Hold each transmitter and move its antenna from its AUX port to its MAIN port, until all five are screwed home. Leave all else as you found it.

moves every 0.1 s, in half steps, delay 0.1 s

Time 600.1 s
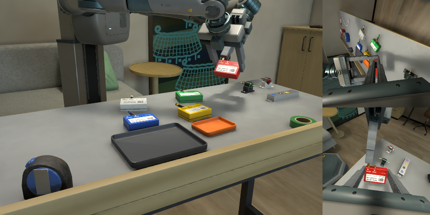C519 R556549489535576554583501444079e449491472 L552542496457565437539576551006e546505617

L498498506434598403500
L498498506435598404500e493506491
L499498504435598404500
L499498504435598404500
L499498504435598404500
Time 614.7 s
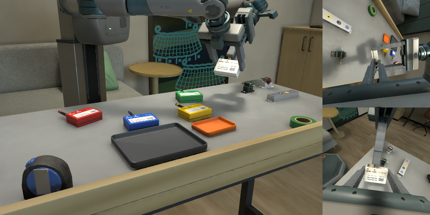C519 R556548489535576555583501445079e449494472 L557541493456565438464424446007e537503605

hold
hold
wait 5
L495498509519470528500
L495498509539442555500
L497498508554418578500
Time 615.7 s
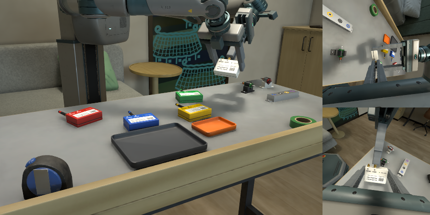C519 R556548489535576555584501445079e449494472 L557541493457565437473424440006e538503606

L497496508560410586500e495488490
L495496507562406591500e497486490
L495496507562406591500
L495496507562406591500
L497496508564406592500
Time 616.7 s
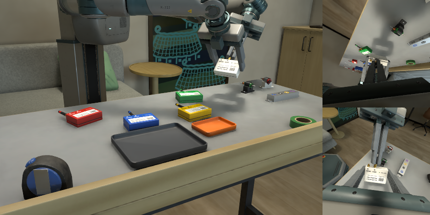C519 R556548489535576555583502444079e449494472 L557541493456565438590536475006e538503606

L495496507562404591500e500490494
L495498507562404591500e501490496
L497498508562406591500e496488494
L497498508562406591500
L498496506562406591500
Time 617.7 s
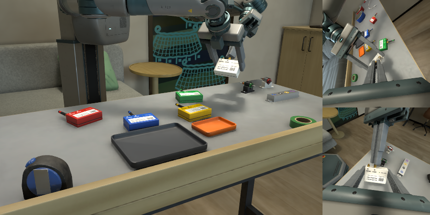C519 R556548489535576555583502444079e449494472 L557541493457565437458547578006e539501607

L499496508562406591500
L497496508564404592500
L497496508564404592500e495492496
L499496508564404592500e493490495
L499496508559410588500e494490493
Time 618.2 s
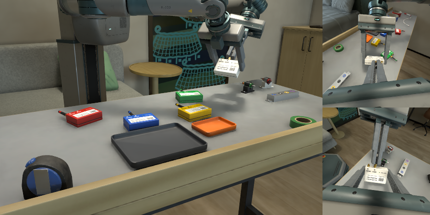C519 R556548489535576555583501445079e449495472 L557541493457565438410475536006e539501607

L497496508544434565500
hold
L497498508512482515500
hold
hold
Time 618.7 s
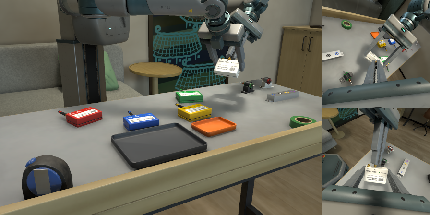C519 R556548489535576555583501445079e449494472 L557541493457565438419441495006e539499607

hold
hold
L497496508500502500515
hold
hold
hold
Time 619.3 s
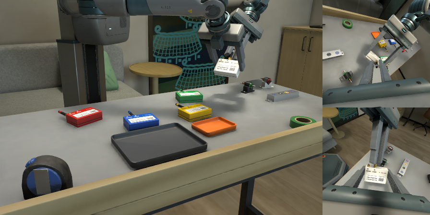C519 R556548489535576555583501445079e449495472 L557540493457565438420441494021e539499607

L493498506496506494500
L493498506479530471500
L494500504459558444500
L494500504446580422500
L496500505439590411500
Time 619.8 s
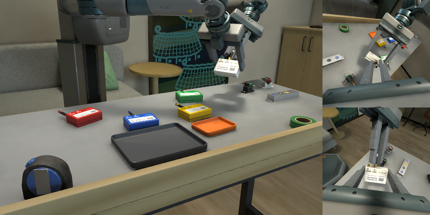C519 R556548489535576555583501445079e449495472 L557540493456565438413451510021e539500607

L494498504436594408500
L496498505434596407500
L496498505435598405500
L496496505435598405500
L495498507435596405500
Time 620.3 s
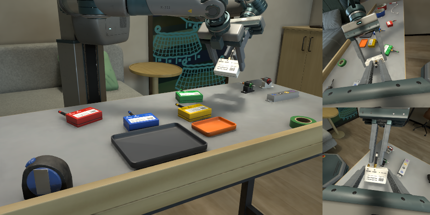C519 R556548489535576555583501445079e449495472 L557541493456565437431521569021e539502607

L495496507435596405500e494494487
L497498508437596406500e492494488
L496496505437598406500e486490486
L496498505435598405500
L496496505435598405500
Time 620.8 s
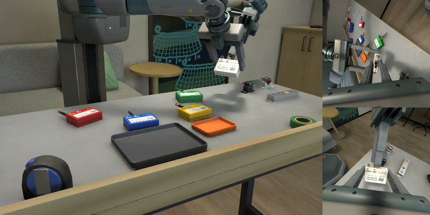C519 R556548489535576555583501445079e449494472 L557541493457565437514573567021e539502607

L498494506434596407500
L495496507434596407500
L495498507435596405500
L496498505435596405500e490494488
L496498505435596405500
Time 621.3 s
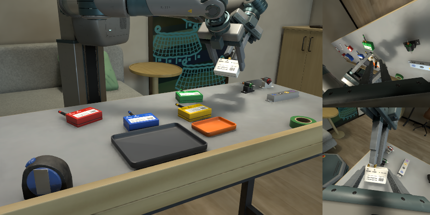C519 R556548489535576555583501445079e449495472 L557541493456565437583556500021e539503607

L496498505437596406500
L495500507435596405500
L498498506435596405500
L498498506435596405500
L498496506435596405500
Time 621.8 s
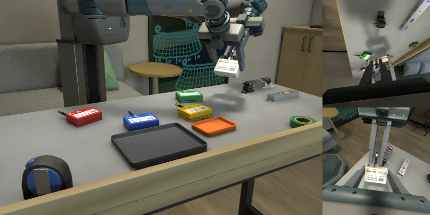C519 R556548489535576555583501445079e449494472 L557541493457565437574485434021e539503607

L496496505435596405500
L496496505435598405500
L496496505435598405500
L496498505438594409500
L496498505449576426500e495490492
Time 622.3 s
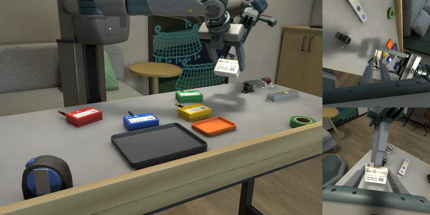C519 R556548489535576555583501445079e449494472 L557541493456565437494429430021e538504606

L495498507464554448478
L497496508479532471500
L497496508488516485500
hold
L498496506501496503500
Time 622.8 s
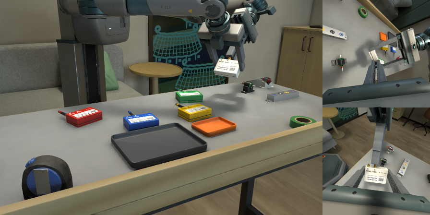C519 R556548489535576555583501445079e449494472 L557541493456565438447425460006e538503606

L498496506519470528500
L498496506539440557500
L498496506554418578500
L497498508561406589500
L497498508566404593500
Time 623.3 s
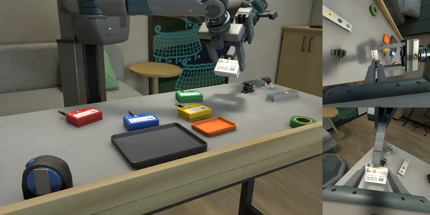C519 R556548489535576555583501445079e449494472 L557541493456565437484426435006e538503606

L497498508565402595500
L498498506567402595500
L497498508567400595500
L497498508567400595500e498488495
L497498508567400595500
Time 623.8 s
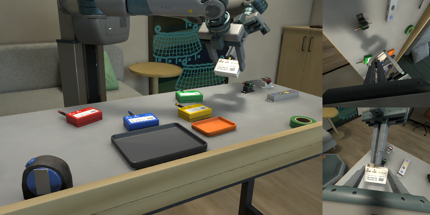C519 R556548489535576555583501444079e449494472 L557541493456565437568478430006e538503606

L497496508567402595500
L497496508567402595500
L495498507567402595500
L495498507567402595500
L495498509566400597500
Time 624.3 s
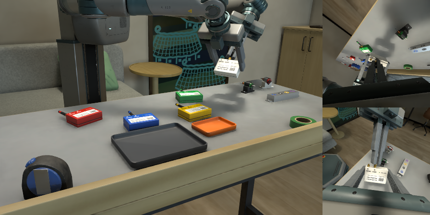C519 R556548489535576555583502444079e449494472 L557541493457565437588546486006e538502606

L497498509565400596500
L497496509565400596500
L497496509565402596500e495488490
L497496508566402597500e490484488
L495496507566402597500e492484488
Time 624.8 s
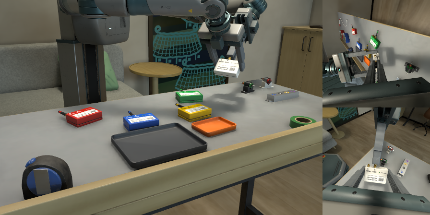C519 R556548489535576555583502445079e449494472 L557541493457565437518575564006e539502607

L497496508567402595500
L497494508565402595500
L497494508565402595500
L497494509565400596500
L497496508566400597500
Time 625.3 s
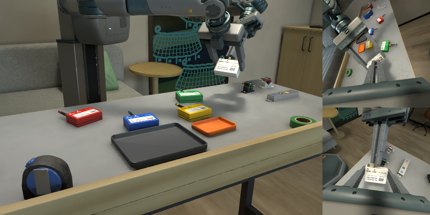C519 R556548489535576555583502444079e449494472 L557541493457565438440531574006e539501607

L497496508566400597500
L497496508566400597500
L497496508562406591500
L497496508546430566500
L497496508526460539500
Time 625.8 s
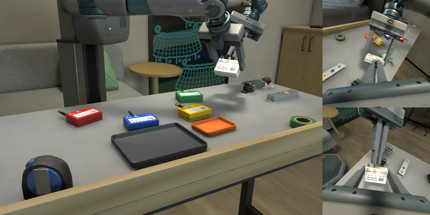C519 R556548489535576555583501445079e449494472 L557541493457565438412456515006e539501607

hold
hold
hold
hold
L497496508500500500515
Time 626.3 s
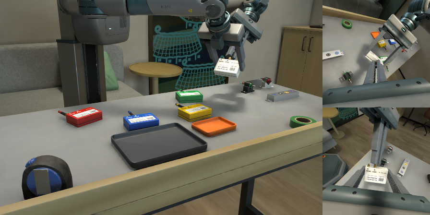C519 R556548489535576555583501445079e449494472 L557541493456565437420441494006e539501607

hold
hold
hold
L496496505496506494500
L494496504479530471500e493492489
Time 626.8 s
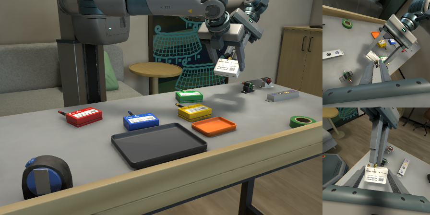C519 R556548489535576555583501445079e449494472 L557541493456565437420440494021e539501607

L494498504461558443500
L494498504446580422500
L496498505439590411500
L496498505436594408500
L496498505437596406500
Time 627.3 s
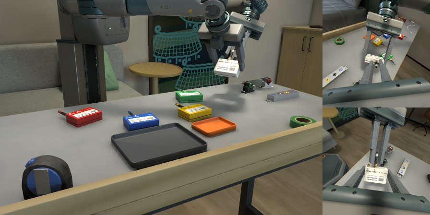C519 R556548489535576555583501445079e449495472 L557540493457565437410475537021e540500608

L496496505435598405500
L496498505435598405500
L496498505435598405500
L495498507437596406500
L495498507437596406500e493496489
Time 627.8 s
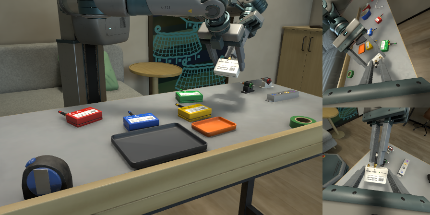C519 R556548489535576555583501445079e449495472 L557541493457565437460549578021e539502607

L495496507437598406500e489492490
L496496505435598405500e490492486
L496496505435598405500
L496498505434598407500
L496498505437596406500
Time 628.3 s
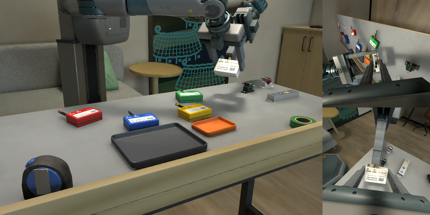C519 R556548489535576555583501445079e449495472 L557541493457565437548575545021e539502607

L496498505437596406500
L495498507435596405500
L497496508435598405500
L497498508435598405500
L496496505437596406500
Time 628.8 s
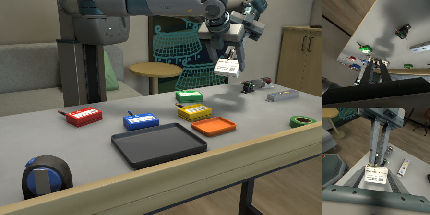C519 R556548489535576555583501445079e449495472 L557541493457565437590531470021e539503607

L496498505437596406500e492492486
L496496505434596407500
L498496506434598407500
L498496506434598407500
L496496505435596405500
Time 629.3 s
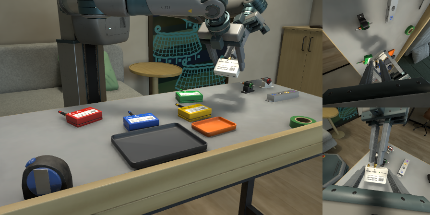C519 R556548489535576555583501445079e449495472 L557541493457565438547457423021e538503607

L496496505435596405500
L496498505438592409500
L498498506449576426500
L496498505463556446478
hold
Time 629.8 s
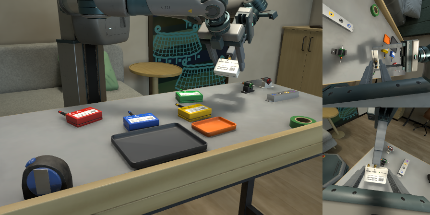C519 R556548489535576555583501445079e449495472 L557541493457565437462424447021e538504606

L495498507488516485500
hold
L495498507501498503500
L496498505519470528500
R499496502501500498500 L496498505539442557500e493484491
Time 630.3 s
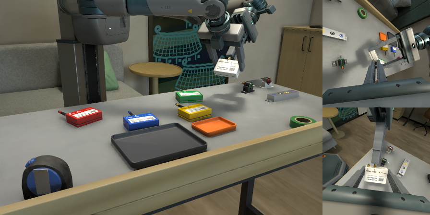C519 R556548489535576555583501445079e449494472 L557541493457565437446426460006e538504606

L496498505554418580500
L495496507563408589500
L495496507565404595500
L495496507565402595500
L495498507565400595500
